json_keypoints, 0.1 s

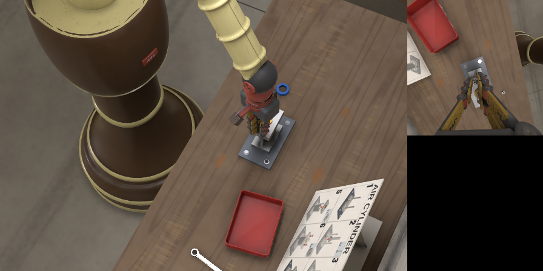R 601 12 139, 0 0 -100, -100 8 0, 12. Camera 1104 -602 1767, -34 28 -90, 75 66 -8
{"arm": {"points": [600.8, 12.3, 258.6, 617.0, 10.8, 138.7, 585.2, 13.4, 138.6]}}

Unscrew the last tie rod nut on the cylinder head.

{"arm": {"points": [603.1, 12.8, 258.0, 616.9, 17.4, 138.0, 590.0, 7.9, 137.9]}}
